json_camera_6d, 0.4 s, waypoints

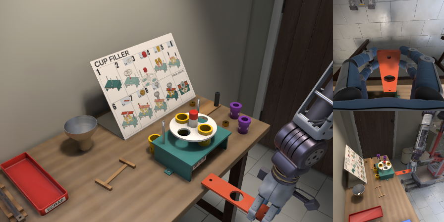R 257 266 747, -8 78 61, -69 40 -60, 45, tips 18 -30 146, 18 31 146, -18 32 146, -18 -30 146. Base. Camera 657, -1 -84 -55
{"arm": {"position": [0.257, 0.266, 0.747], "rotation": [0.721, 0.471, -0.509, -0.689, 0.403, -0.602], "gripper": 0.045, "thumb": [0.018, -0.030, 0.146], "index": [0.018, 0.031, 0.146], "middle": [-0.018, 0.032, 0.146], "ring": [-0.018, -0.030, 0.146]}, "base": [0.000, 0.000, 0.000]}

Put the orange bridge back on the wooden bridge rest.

{"arm": {"position": [0.131, 0.303, 0.666], "rotation": [0.547, 0.567, -0.616, -0.834, 0.311, -0.455], "gripper": 0.030, "thumb": [0.018, -0.003, 0.137], "index": [0.019, -0.007, 0.131], "middle": [-0.017, -0.007, 0.130], "ring": [-0.017, 0.008, 0.130]}, "base": [0.000, 0.000, 0.000]}
